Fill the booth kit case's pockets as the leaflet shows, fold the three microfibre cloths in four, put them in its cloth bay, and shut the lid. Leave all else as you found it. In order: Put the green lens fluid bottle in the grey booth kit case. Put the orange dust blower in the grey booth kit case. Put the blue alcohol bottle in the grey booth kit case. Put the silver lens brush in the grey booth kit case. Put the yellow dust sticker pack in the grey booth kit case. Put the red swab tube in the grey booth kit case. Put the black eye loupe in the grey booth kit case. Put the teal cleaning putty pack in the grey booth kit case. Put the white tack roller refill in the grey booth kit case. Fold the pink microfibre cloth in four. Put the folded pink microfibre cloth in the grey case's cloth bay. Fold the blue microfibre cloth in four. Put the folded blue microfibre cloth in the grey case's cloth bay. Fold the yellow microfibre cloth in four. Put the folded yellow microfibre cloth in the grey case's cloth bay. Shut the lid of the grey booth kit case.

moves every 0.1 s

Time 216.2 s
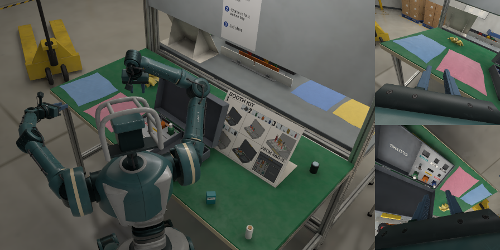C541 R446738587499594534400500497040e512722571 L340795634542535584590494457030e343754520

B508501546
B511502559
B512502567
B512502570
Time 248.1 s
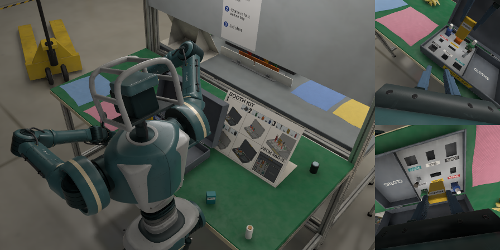C541 R456781605516597516430500571043e505684577 L424788567528567569594494467030e363717479

R500506500e501507500 Le500500500
R501511500e502513500 Le499501499
R501515500e502516500 Le500501499
R500516500e500517500 Le500500499
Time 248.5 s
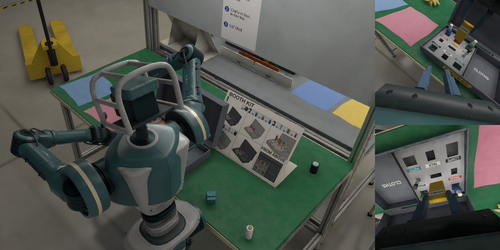C541 R456785605516597516430500571043e505689577 L424788567528567569594494467030e362718479

R499519500e500519500 Le500500499
R500519500e500520500 Le501501499
R500518500e500518500 Le501500498
R500516500e500516500 Le501501498
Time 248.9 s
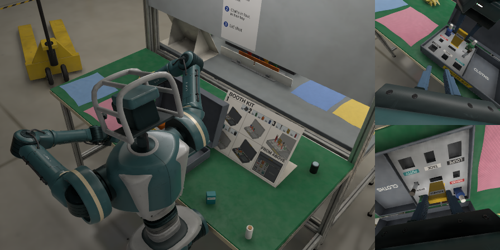C541 R456793605516597516430500571043e505697577 L424788567528567569594494467030e363718479

R500513500e500513500 L500500500e501501499
R500509500e500510500 Le501501499
R500505500
hold
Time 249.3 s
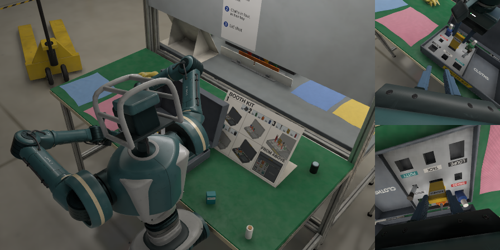C541 R456797605516597516430500571043e505701577 L424788567528567569594495467030e363718478

hold
L500501500
hold
hold
R500502499
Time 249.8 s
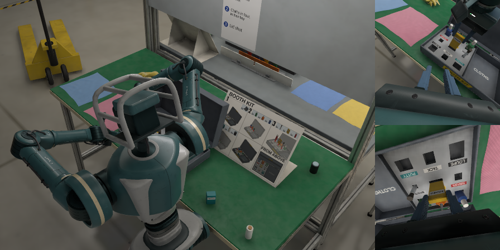C541 R456797605516597516430500571043e505701577 L424788567528567569594495467030e363718478

R500504499
R501505500
R501505500
R501504500
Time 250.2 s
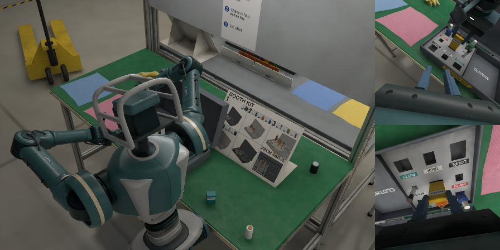C541 R456799605516597516430500571043e504701577 L424788567528567569594495467030e363719478

hold
hold
R500502500
R500503500
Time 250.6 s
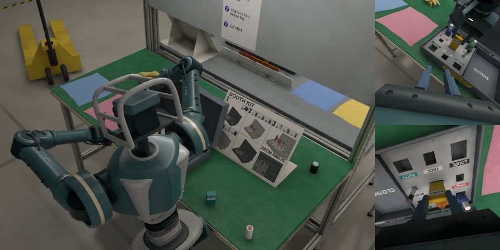C541 R456800605516597516430500571043e504702577 L424788567528567569594494467030e363719478

R500504500500499500500
R500504500
R500504500
R500504501
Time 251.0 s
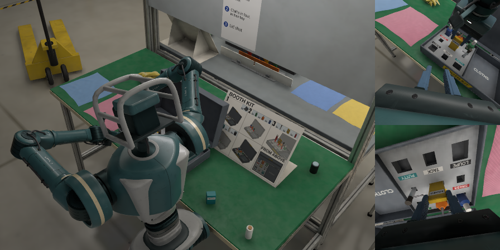C541 R456802605516597516429500571043e504702578 L424788567528567569594494467030e363719478

hold
R500501500
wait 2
R500502500
R500505500
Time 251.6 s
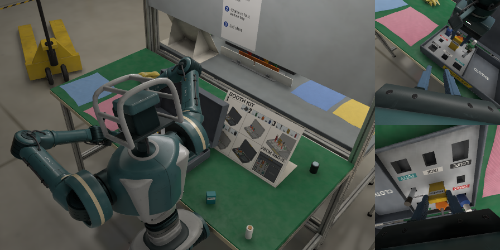C541 R456803605516597516429500571043e503703578 L424788567528567569594494467030e363719478

R500507500
R500507500
R500507500
R500507500
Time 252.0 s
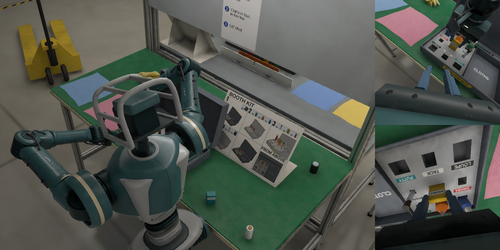C541 R456805605516597516429500571043e502704578 L424788567528567569594495467030e363719478

hold
hold
hold
R500500500500500500512
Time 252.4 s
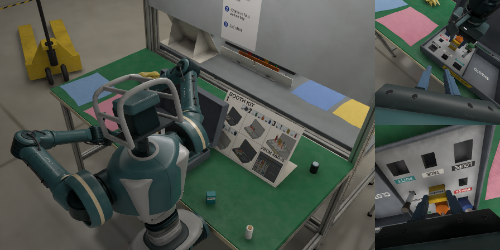C541 R456806605516597516429500571043e502705579 L424788567528567569594495467030e363719478

hold
hold
hold
hold
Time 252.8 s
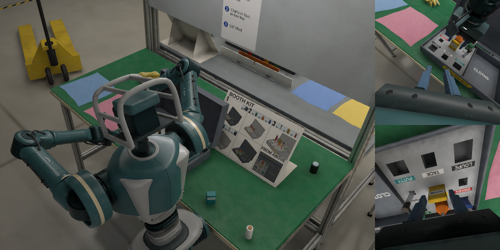C541 R456806605516597516429500571055e502705579 L424788567528567569594494467030e363719478

hold
hold
hold
R500497500
R500493500
